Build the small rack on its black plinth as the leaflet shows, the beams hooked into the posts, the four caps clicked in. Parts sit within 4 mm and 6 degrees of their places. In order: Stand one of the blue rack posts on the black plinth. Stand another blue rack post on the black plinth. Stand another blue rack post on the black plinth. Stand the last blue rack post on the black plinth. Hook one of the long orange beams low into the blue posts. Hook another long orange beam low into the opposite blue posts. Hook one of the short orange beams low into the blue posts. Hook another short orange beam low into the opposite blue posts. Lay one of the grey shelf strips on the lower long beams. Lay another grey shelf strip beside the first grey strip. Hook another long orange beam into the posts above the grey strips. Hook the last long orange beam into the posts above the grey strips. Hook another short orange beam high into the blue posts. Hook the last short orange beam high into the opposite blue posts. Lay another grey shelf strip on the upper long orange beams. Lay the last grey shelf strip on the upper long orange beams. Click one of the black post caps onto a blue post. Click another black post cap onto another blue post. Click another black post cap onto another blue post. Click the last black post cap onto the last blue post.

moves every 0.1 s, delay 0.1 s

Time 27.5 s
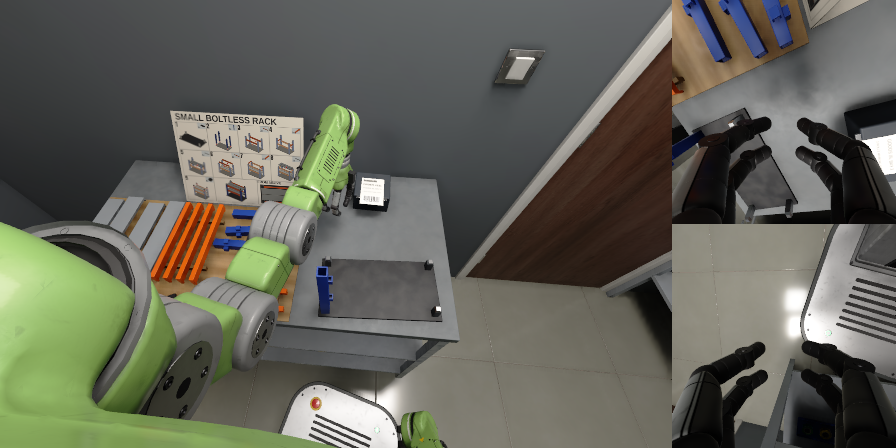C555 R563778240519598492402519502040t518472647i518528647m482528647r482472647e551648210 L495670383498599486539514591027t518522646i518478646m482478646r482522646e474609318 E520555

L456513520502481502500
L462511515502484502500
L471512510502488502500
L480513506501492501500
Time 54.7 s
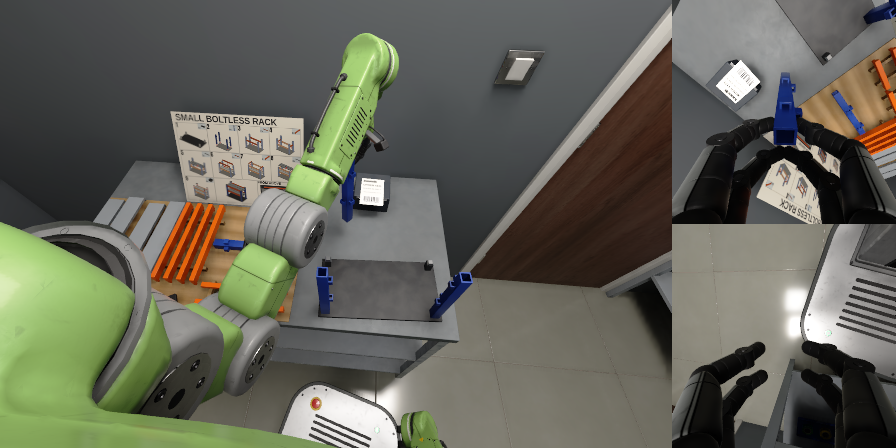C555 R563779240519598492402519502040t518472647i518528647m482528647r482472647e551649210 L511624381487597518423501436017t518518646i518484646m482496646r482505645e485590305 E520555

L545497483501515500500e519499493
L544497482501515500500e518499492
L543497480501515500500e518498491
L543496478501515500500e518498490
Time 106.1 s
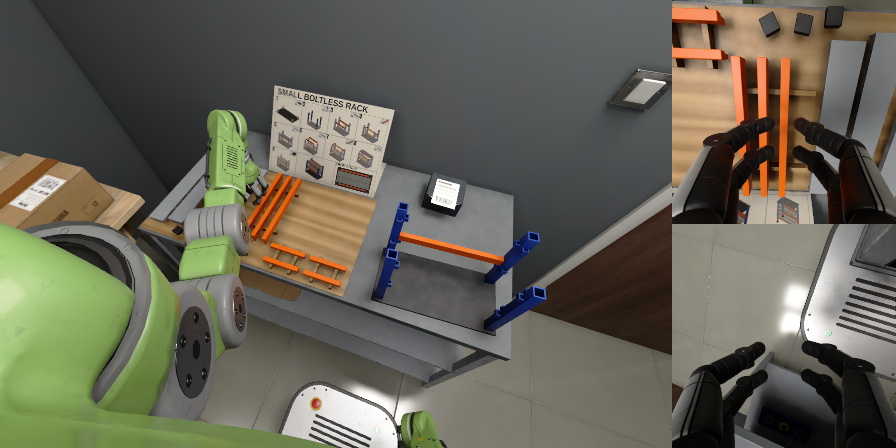C555 R563779240519598492402519502040t518472647i518528647m482528647r482472647e551649211 L434675394500600500405501533020t518518647i518482647m482481647r482518647e447612318 E520555

hold
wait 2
L502499499
hold
hold
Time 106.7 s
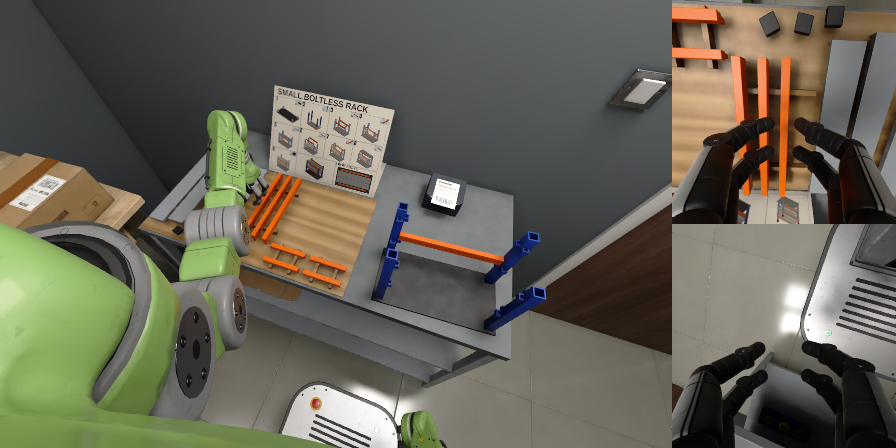C555 R563779240519598492402519502040t518472647i518528647m482528647r482472647e551649211 L435675394500600500406500533020t518518647i518482647m482481647r482518647e448612318 E520555

hold
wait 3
L501505499
L501511499
L500517499
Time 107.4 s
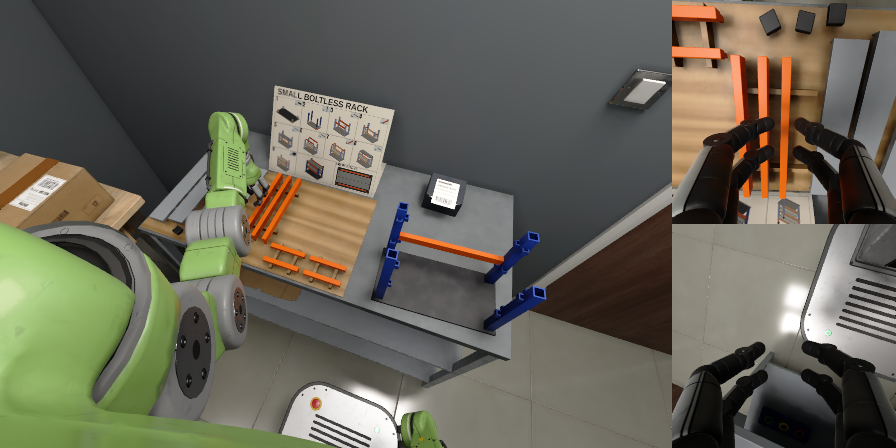C555 R563779240519598492402519502040t518472647i518528647m482528647r482472647e551649211 L435678394500600500406500533020t518518647i518482647m482481647r482518647e448613318 E520555

L500521499
L500520499
L500516500
L500515499
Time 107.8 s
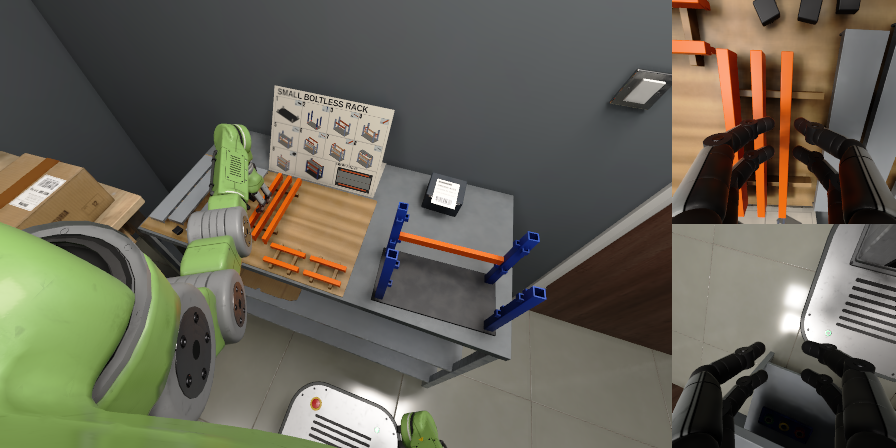C555 R563779240519598492402519502040t518472647i518528647m482528647r482472647e551649211 L435686395500600499406501533020t518518647i518482647m482481647r482518647e447614319 E520555

L501513499
L501510499
L501508499
L500504498
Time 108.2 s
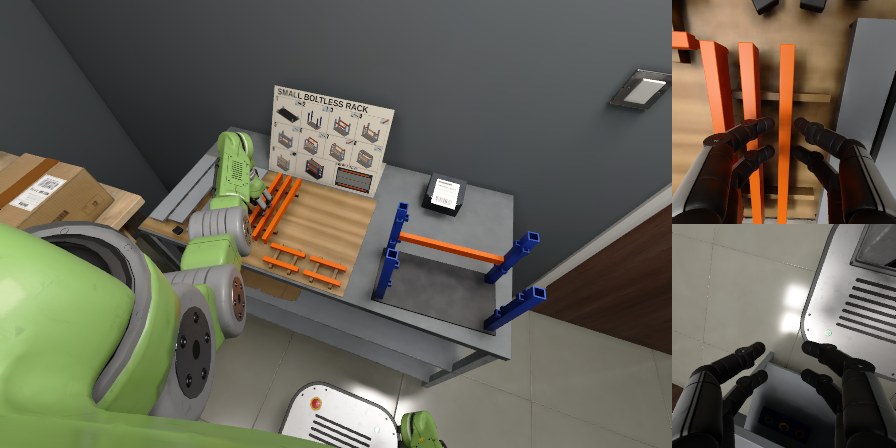C555 R563779240519598492402519502040t518472647i518528647m482528647r482472647e551649211 L435692395501600500406501533020t518518647i518482647m482482647r482518647e447615320 E520555

hold
hold
hold
L501499499t500495500i500505500m500505500r500495500
hold
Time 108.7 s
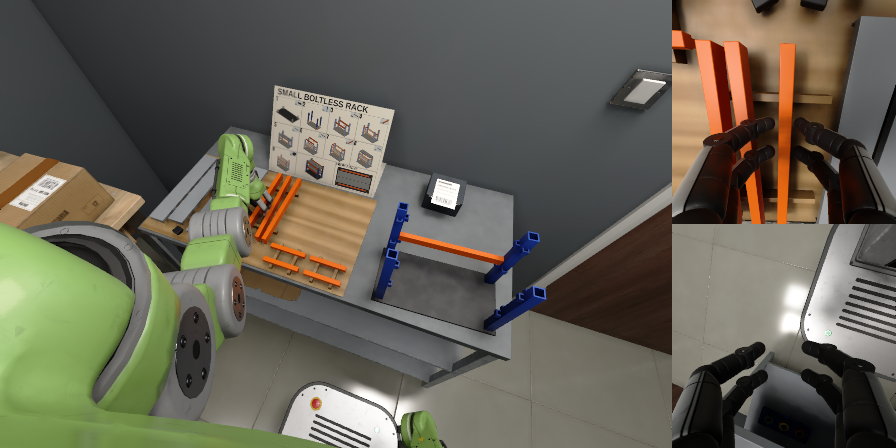C555 R563779240519598492402519502040t518472647i518528647m482528647r482472647e551649211 L435692395500600500406500533019t518517647i518482647m482482647r482518647e447615320 E520555

Lt500495500i500505500m500505500r500495500
Lt500500499i500505500m500505500r500495500
Lt500501500i500501500m500502500r500499500
Lt500489496i500515494m500515494r500485494
Lt500478490i500529484m500528484r500471484
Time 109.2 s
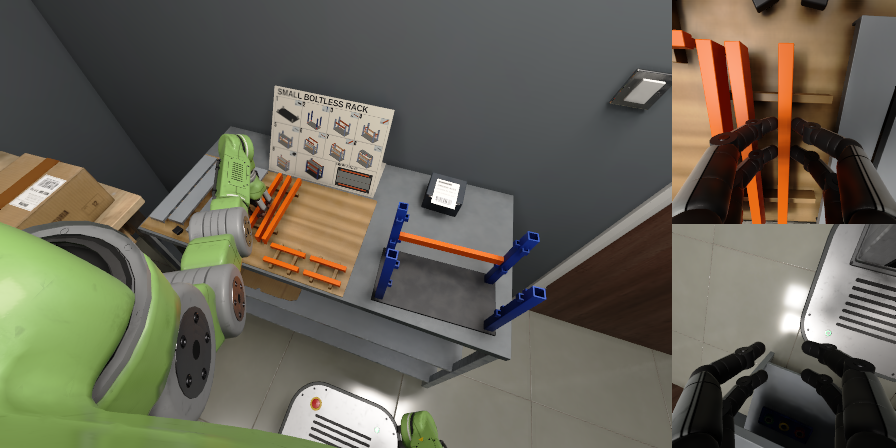C555 R563779240519598492402519502040t518472647i518528647m482528647r482472647e551649211 L435692395500600500406500533011t518514646i518487647m482487647r482514647e447615320 E520555

Lt500472484i500538475m500538475r500461475
L500495499t500474485r500463476
L500489499m500536476
L500483499
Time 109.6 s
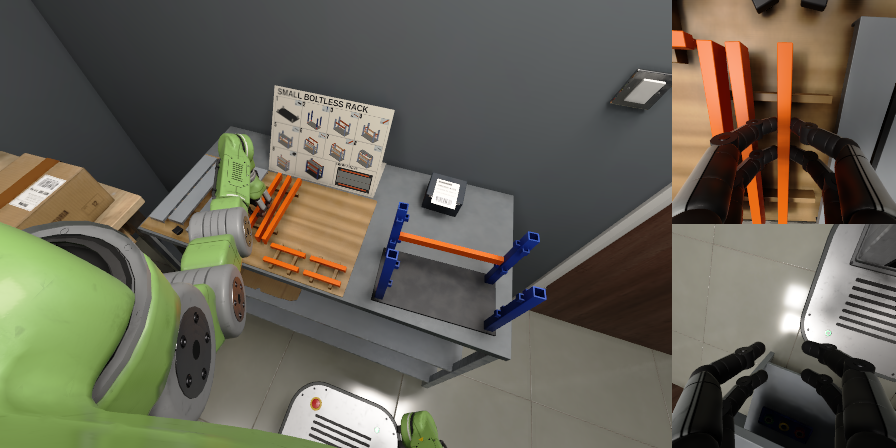C555 R563779239519598492402519502040t518472647i518528647m482528647r482472647e551649210 L435690395500600500406500533007t519511646i518488646m482488646r482512646e448615319 E520555

L501477498
L504471498
L510467498500502500500
L523468495500505500500
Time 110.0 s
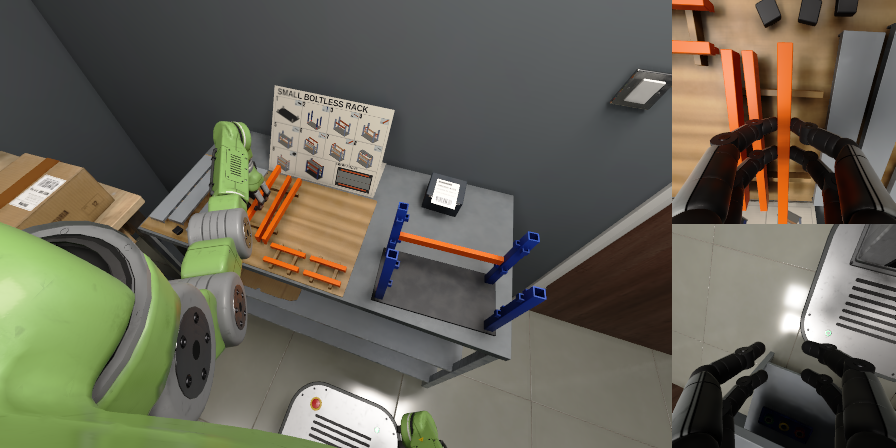C555 R563779240519598492402519502040t518472647i518528647m482528647r482472647e551649211 L437679394500600500406500534007t519511646i518488646m482488646r482512646e449614318 E520555

L539472492500508500500
Re500500500 L551476489500510500500e523497490
L556477488500512500500e524496489
L556477485500513500500e524497490
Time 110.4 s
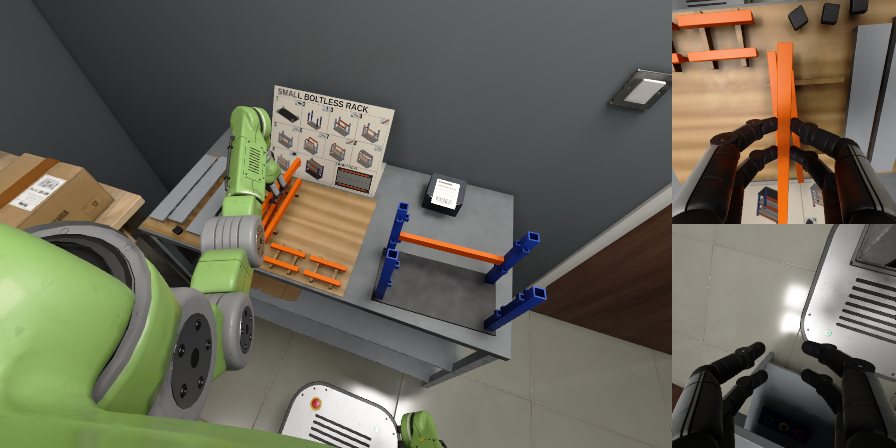C555 R563779240519598492402519502040t518472647i518528647m482528647r482472647e551649211 L456668391500600501412499547007t519511646i518488646m482488646r482512646e457613313 E520555

Re500501499 L555475484500513500500e523494490
L554474482500513500500e522492490
L553473480499513500500e521491491
Re500501499 L552472479499513500500e521487491
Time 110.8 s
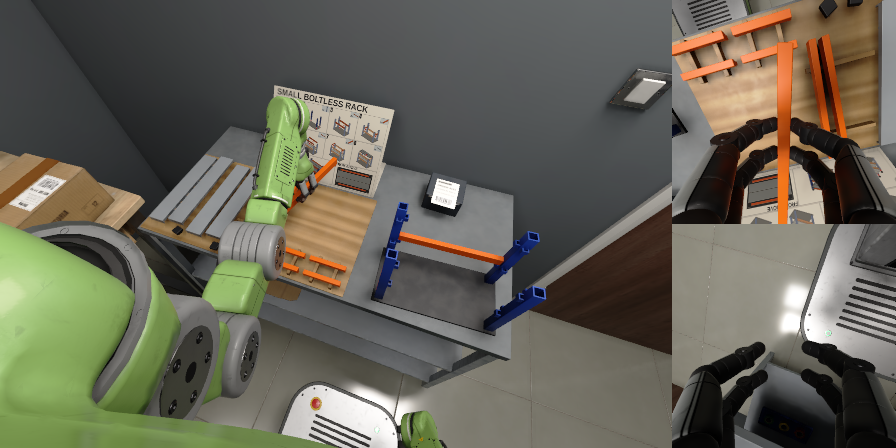C555 R563780240519598492402519502040t518472647i518528647m482528647r482472647e551649211 L479658384499600501422499563007t519511646i518488646m482488646r482512646e467611308 E520555

L550472478499514499500e520486491
L549472477499514499500e519485491
Re500500500 L549470476499515500500e520480491
L549471474499516500500e520480491
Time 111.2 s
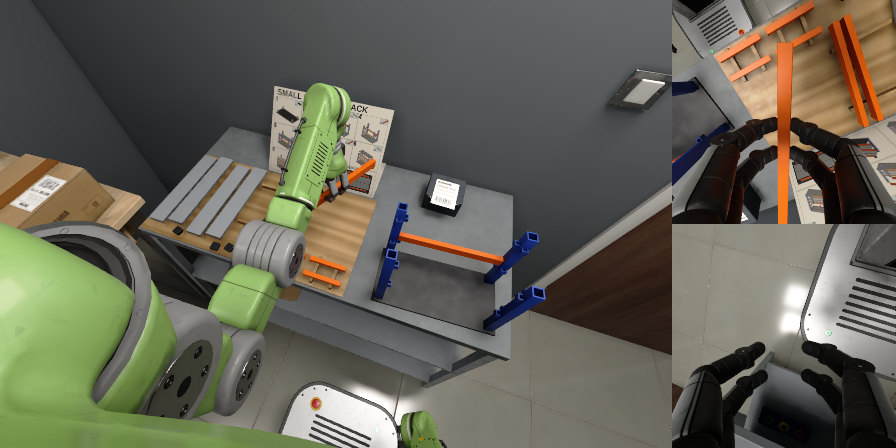C555 R563779240519598492402519502040t518472647i518528647m482528647r482472647e551649211 L501646374499600501437499578007t519511646i518488646m482488646r482512646e475604304 E520555

Re500500499 L549471473499517500500e520475490
L549472472499518500500e520474489
Re500501499 L548475469499519500500e519478489
L548478467499520499500e519482488
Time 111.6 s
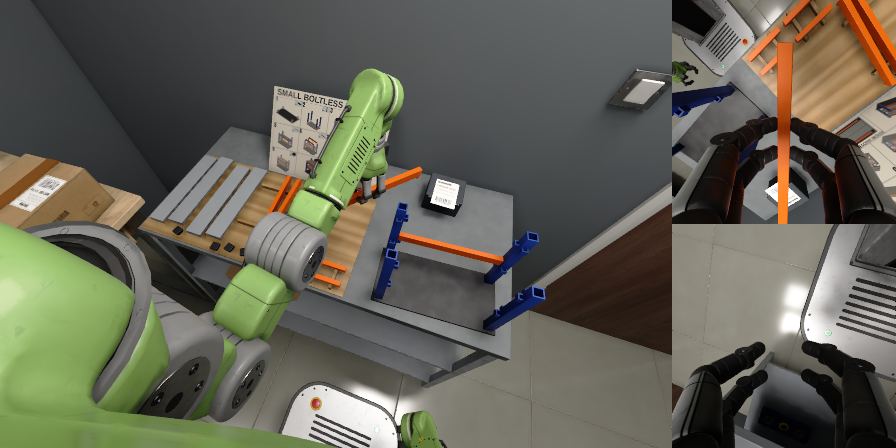C555 R563779240519598492402519502040t518472647i518528647m482528647r482472647e551649211 L522634362499600500461499592007t519511646i518488646m482488646r482512646e484594299 E520555

L547482465499521499500e520487488
L546484463500522499500
L543489461500522500500
L541492459499522499500
